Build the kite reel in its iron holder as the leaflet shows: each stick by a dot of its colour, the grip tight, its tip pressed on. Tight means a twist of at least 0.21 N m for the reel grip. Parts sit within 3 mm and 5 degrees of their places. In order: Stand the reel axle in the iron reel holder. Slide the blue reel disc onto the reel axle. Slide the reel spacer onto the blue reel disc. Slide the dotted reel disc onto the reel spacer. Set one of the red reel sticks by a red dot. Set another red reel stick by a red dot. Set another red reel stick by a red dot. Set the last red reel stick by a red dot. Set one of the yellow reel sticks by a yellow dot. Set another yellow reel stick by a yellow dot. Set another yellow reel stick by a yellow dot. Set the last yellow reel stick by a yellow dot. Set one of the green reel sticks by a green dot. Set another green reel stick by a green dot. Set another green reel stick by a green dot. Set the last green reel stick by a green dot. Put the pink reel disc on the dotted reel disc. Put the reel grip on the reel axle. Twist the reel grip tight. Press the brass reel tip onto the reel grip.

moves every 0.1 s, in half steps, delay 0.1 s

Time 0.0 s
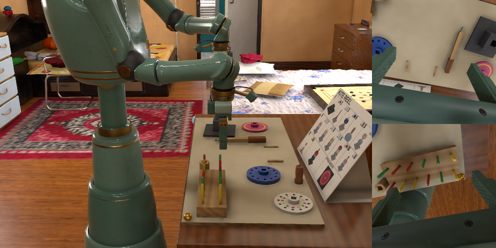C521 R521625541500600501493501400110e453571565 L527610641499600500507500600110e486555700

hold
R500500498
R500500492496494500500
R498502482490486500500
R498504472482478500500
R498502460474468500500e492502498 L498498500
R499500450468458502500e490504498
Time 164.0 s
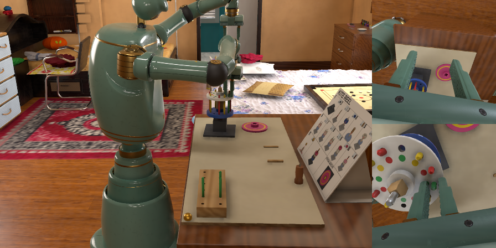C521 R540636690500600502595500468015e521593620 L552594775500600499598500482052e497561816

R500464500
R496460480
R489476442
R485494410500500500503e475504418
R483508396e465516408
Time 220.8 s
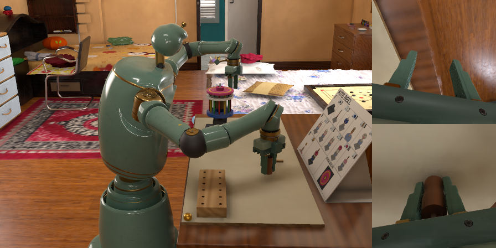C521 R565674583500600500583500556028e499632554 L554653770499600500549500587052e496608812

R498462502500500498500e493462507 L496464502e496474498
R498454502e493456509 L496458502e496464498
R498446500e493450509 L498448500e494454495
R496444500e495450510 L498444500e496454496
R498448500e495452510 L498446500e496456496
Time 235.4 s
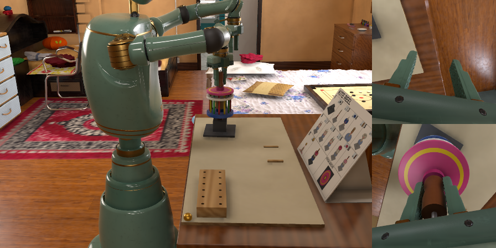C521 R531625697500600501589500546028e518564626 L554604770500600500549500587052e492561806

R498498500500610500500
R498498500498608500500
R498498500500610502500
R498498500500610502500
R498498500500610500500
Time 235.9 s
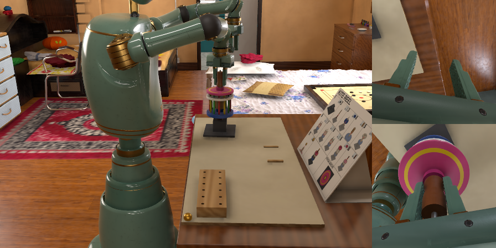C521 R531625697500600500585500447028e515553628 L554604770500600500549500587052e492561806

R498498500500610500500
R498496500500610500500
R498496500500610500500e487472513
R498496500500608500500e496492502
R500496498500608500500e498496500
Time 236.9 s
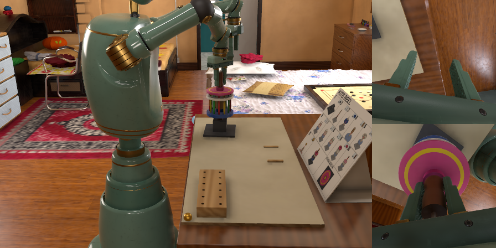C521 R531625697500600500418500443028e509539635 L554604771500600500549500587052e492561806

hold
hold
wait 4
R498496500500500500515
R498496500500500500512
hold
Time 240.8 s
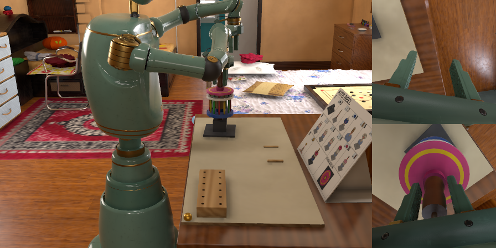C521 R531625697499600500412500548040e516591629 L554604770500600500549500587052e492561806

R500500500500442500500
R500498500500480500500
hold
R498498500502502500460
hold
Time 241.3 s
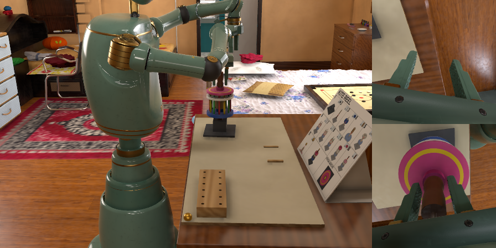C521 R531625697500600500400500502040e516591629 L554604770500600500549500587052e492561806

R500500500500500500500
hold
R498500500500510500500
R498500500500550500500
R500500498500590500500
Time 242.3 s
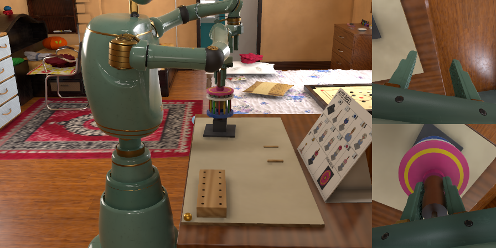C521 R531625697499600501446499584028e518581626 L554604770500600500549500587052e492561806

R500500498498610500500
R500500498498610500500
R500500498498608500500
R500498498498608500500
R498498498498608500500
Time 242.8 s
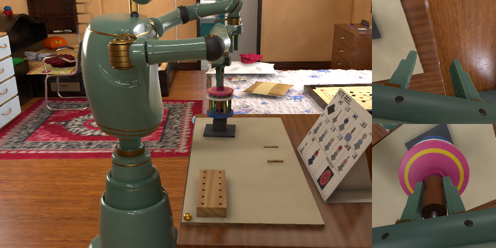C521 R531625697500600501545499589028e518570625 L554604771500600500549500587052e492561806

R498498498498610500500
R498498500500608500500
R498498500500610502500
R498498500500610502500
R498498498500610502500
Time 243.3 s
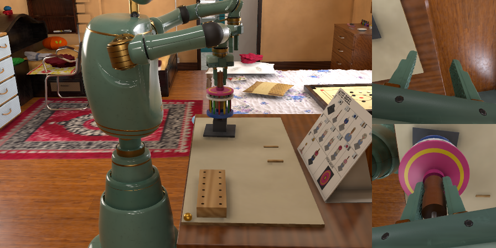C521 R531625697500600501600500508028e517558627 L554604770500600500549500587052e492561806

R498498500500608500500
R498498500500608500500
R498498500500610502500
R498498500500608502500
R498498500500608500500
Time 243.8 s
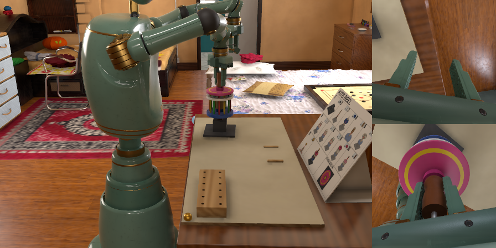C521 R531625697500600500557500418028e513547630 L554604770500600500549500587052e492561806

R498498500500608500500e489476513
R498498500500608500500e496492504
R500498500500608500500e500502496
R500498500500610500500
R498498500500610500500
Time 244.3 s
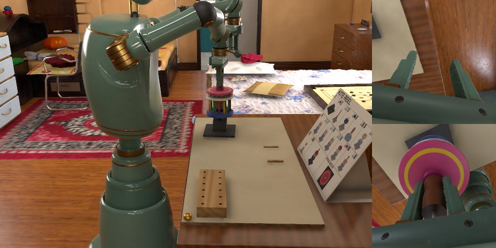C521 R531625697500600500461500408028e511542633 L554604770500600500549500587052e492561806

R498498500500600500500
R498498500500560500500
R500498498500520500500
hold
hold
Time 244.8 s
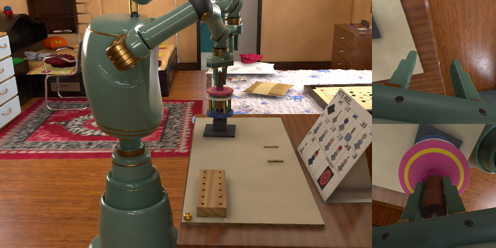C521 R531625697500600500411500454028e508537637 L554604770500600500549500587052e492561806

hold
hold
R498498500
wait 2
R500498500500500500515
R500498500500500500512
hold
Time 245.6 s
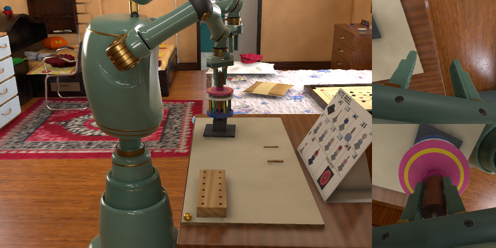C521 R531625697500600500412500453039e508537637 L554604770500600500549500587052e492561806

R498500500500472500500
R498500500500428500500
R498500498500400500500
R500500498500392500500
R500500500500390500500
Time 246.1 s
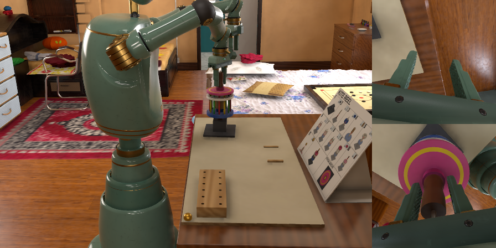C521 R531625697499600500441500419040e511542633 L554604770500600500549500587052e492561806

R500500500500390500500
R498500500500392498500
R498500500500392498500
R498500498500392500500
R500500498500392500500
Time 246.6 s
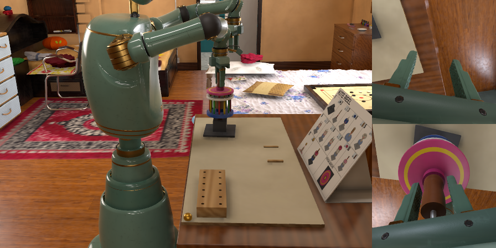C521 R531625697500600500539500408040e516553628 L554604770500600500549500587052e492561806

R500500500500392500500
R498500500500392500500
R498500500500392500500
R498500500500394498500
R500500500500392498500
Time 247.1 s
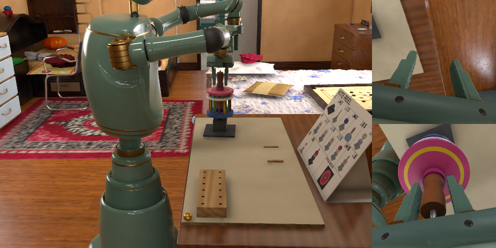C521 R531625697499600501599501485040e518565626 L554604770500600500549500587052e492561806

R500500500500392500500
R498500500500390500500
R498500500500392498500
R498500500500392498500
R498500500500390500500
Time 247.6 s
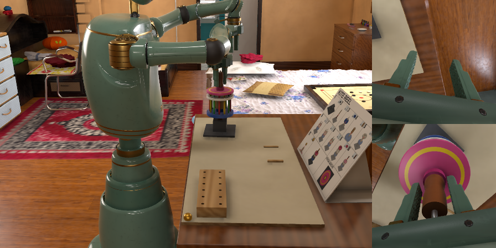C521 R531625697500600501565500576040e518575625 L554604770500600500549500587052e492561806

R498500500500392500500e495542508
R498500500500392500500
R498500500500392498500
R500500500500392498500
R500500500500390500500e491540513
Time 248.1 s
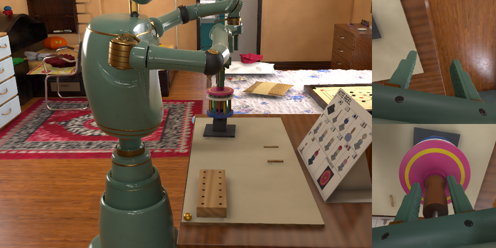C521 R531625697499600500468499595040e517586627 L554604770500600500549500587052e492561806

R498500500500392500500e493528511
R498500500500392500500e498512504
R498498500500392500500e500506502
R500498500500420500500
R500500500500464500500e500500500
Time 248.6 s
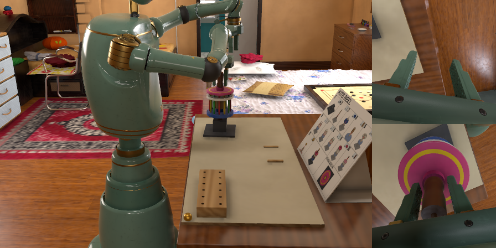C521 R531625697499600500402499521040e516592629 L554604770500600500549500587052e492561806

hold
R498500500500500500460
R500498500
hold
hold
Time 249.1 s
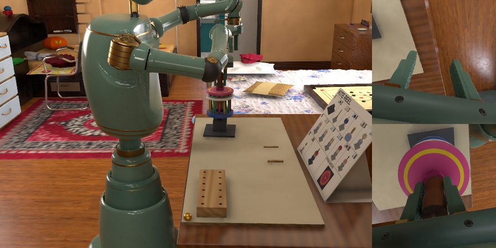C521 R531625697499600500400499505029e516592630 L554604770500600500549500587052e492561806

hold
R498498500500530498500
R498498500500574498500
R500498500500602500500
R500498498500608500500
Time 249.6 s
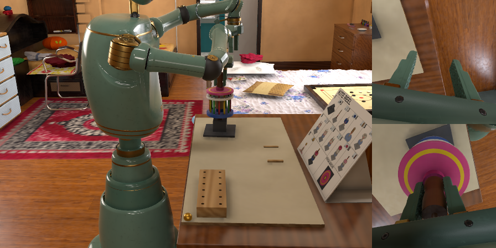C521 R531625697500600500405500531029e517589629 L554604770500600500549500587052e492561806

R500498498500608500500e505466490
R500498500500610500500
R500498500498608498500
R500498498498610500500
R500498498498610500500
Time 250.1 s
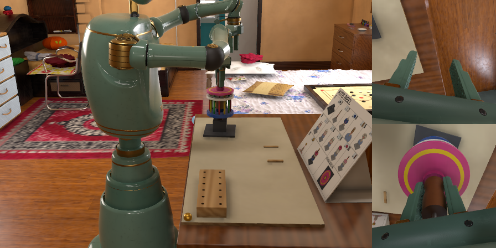C521 R531626697499600501477499597029e518579626 L554604770500600500549500587052e492561806

R500498498498610500500
R498498498498610500500
R498498498498608500500
R498498498498610500500
R498498498498610500500
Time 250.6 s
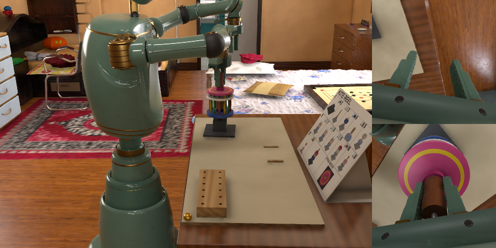C521 R531626697500600501571500570029e518567625 L554604771500600500549500587052e492561806

R498498498498608500500
R498498498500608502500
R498498498500610502500
R498496500498608502500
R498496500498608502500
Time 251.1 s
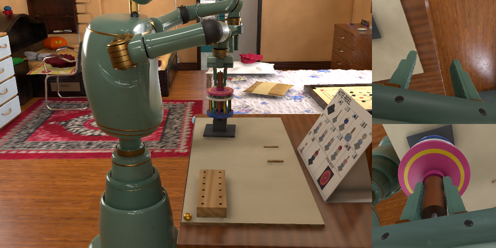C521 R531626697500600501597500474029e516556627 L554604770500600500549500587052e492561806

R498496500500608500500
R498496500500612500500
R498496500500610500500
R498496500500608500500
R498496500500610500500e491480513
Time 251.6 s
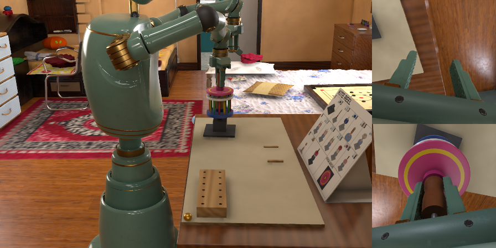C521 R531626697500600500528500404029e512545632 L554604770500600500549500587052e492561806

R498496500500608500500e500500500
R500496500500608500500e502504500
R500496498500608500500
R498496500500608500500
R498496500500582500500
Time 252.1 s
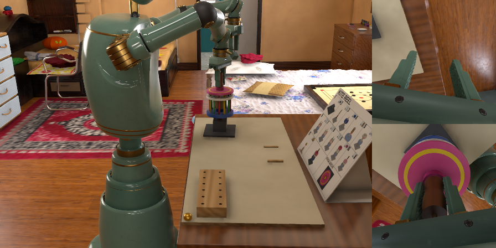C521 R531626697499600500432500426029e511542634 L554604770500600500549500587052e492561806

R498496500500536500500
R498496500500508500500
hold
R498496500500500500515
R498496500500500500511
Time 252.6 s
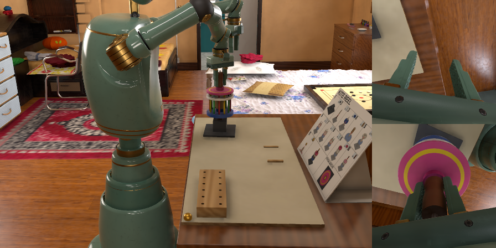C521 R531626697500600500410500456029e508538636 L554604770500600500549500587052e492561806

hold
hold
hold
R500500498500470500500
R498500498500426500500
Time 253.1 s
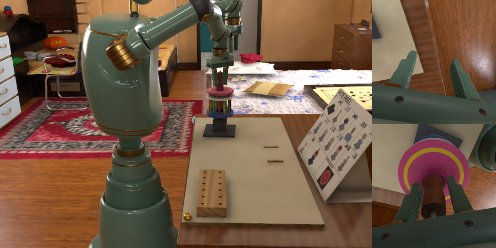C521 R531626697500600501410500456040e508538636 L554604770500600500549500587052e492561806

R500500500500398500500
R500500500500392500500
R500500500500392500500
R498500500500392498500
R498500498500390498500
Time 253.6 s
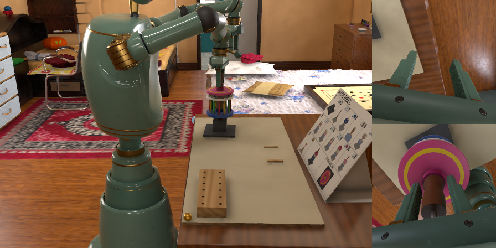C521 R531626697499600500476500403040e514548631 L554604770500600500549500587052e492561806

R498500498500390500500
R500500500500392500500
R498500500500388500500
R498500500500390500500
R498500500500390500500
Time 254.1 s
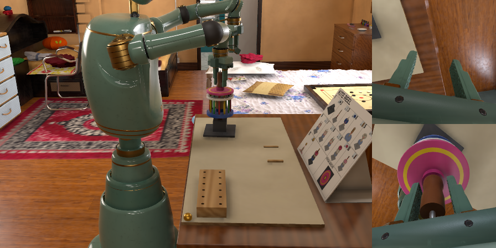C521 R531625697500600501571501430040e517559626 L554604770500600500549500587052e492561806

R500500500500390498500
R500500500500390498500
R498500500500392500500
R498500500500392500500
R498500500500392500500
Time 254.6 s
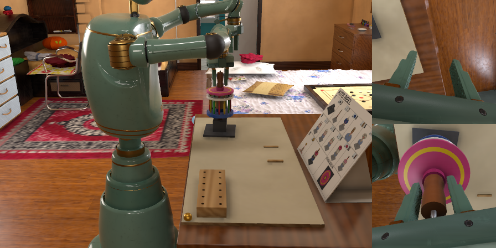C521 R531625697499600501596500526040e518570625 L554604770500600500549500587052e492561806

R498500500500390498500
R500500500500392498500
R498500500500392500500
R498500500500392500500e495544510
R498500500500388500500
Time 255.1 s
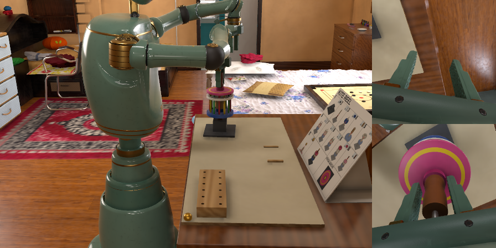C521 R531626697499600500528500596040e518580626 L554604770500600500549500587052e492561806

R500500500500390498500
R498500500500392498500
R498500500500390500500
R498500500500392500500
R500500500500390500500e497512506
